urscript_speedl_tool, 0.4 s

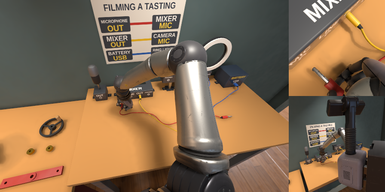R -129 529 423, -62 78 3, 78 61 12, 3, tips 16 28 90, 16 48 91, 5 38 53, -9 36 47. Base. Head -40 46. Camera 550, 0 72 70, 100 0 0

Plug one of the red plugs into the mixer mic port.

speedl(in_tool([0.014, -0.001, 0.002, 0.00, 0.00, 0.00]), a=5)
rq_move(255)
set_thumb([0.000, 0.000, 0.000])
set_index([0.000, 0.000, 0.000])
set_middle([0.000, 0.000, 0.000])
set_ring([0.000, 0.000, 0.000])
set_base([0.000, 0.000, 0.000])
set_head([0.00, 0.00])
